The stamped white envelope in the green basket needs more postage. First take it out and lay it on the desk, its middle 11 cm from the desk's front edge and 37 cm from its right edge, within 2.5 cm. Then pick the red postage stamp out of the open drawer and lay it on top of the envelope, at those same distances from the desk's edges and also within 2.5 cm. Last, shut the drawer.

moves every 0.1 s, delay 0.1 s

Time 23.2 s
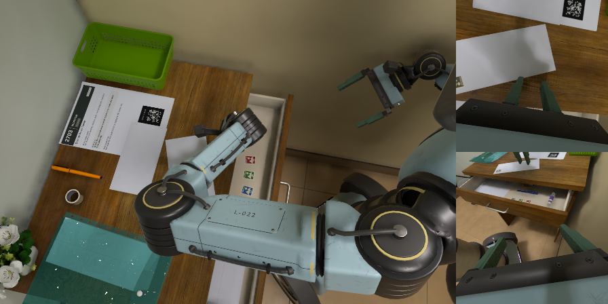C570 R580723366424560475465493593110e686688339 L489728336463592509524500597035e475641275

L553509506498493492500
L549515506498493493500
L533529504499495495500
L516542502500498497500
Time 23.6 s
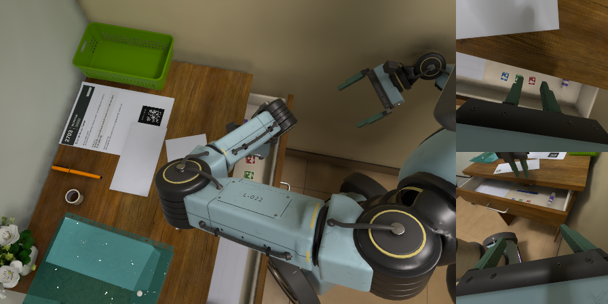C570 R580723366424560475465493593110e686688339 L512732339473596503514500599035e481648286

L504543501
L499534500
L499519500
hold
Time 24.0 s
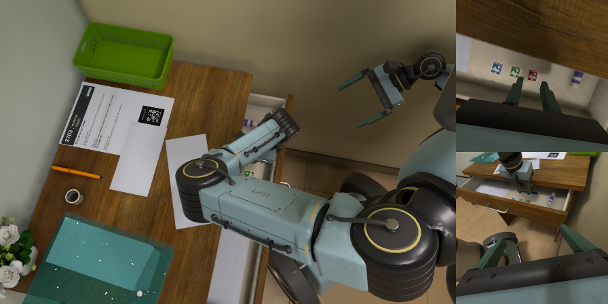C570 R580723366424560475465493593110e686688339 L516749339475597502511500599035e488658289

L499500500500500500500
hold
L499502501
L497512502
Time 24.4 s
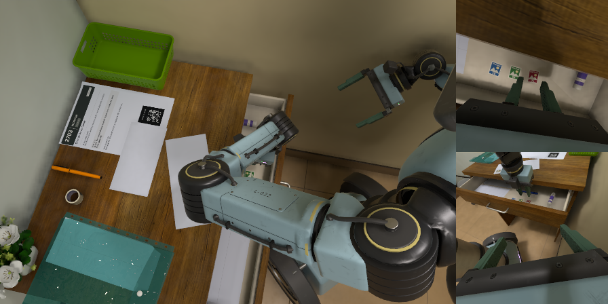C570 R580723366424560475465493593110e686688339 L515750339476597502512500599035e488658289

L495524502500499500500
L494528502e509510505
L495525502500499500500
L497518501
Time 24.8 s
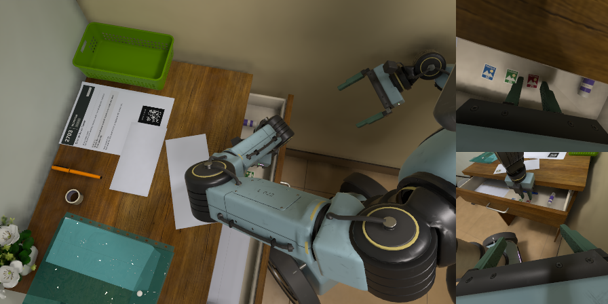C570 R580723366424560475465493593110e686689339 L514759340476597502510501599035e491662290

L499512500
L500506500
L500506499
hold
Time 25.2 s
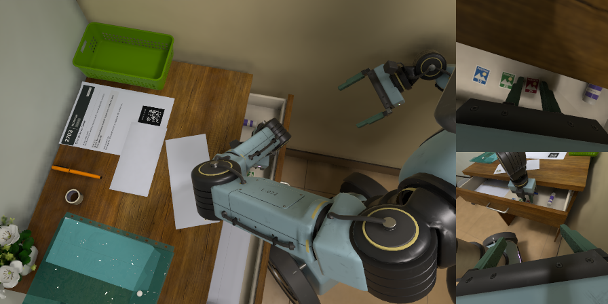C570 R581722366424560475465493593110e686689339 L513763341475597502510500600034e493664291

hold
L500504499
L500503499499500500487
L500502500
hold
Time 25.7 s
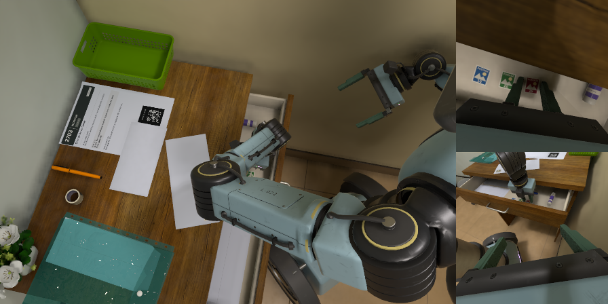C570 R580723366424560475465493593110e686689339 L513763340475597503510500600034e493664291

L499502497499500500497
hold
hold
L500501498
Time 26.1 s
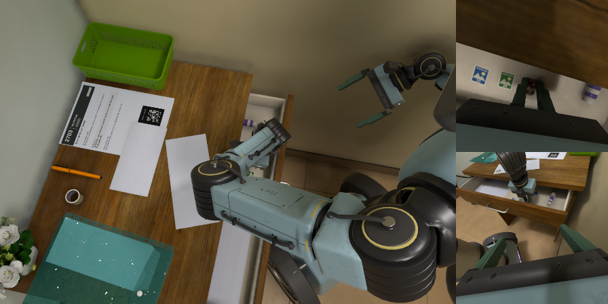C570 R580723366424560475465493593110e686689339 L513763341476597503510500599020e493664291

L502493498
L504482498
L507471500500500500503
L508468499
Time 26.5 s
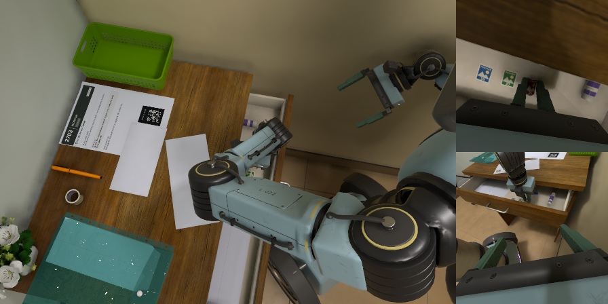C570 R580723366424560475465493593110e686689339 L514760340476597502510500599019e491662290

L507472500
L505479500500500500497
L503488500
hold
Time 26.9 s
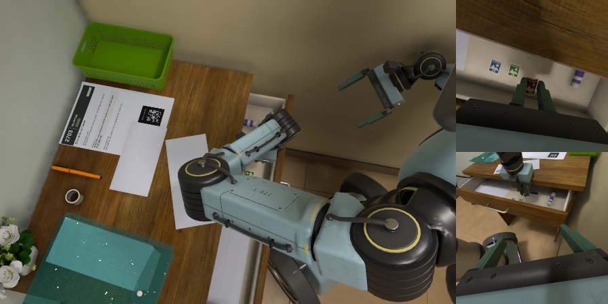C570 R580723366424560475465493593110e686689339 L517748340476597503510500599019e488657290

hold
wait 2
L500500500500500500503
hold
hold
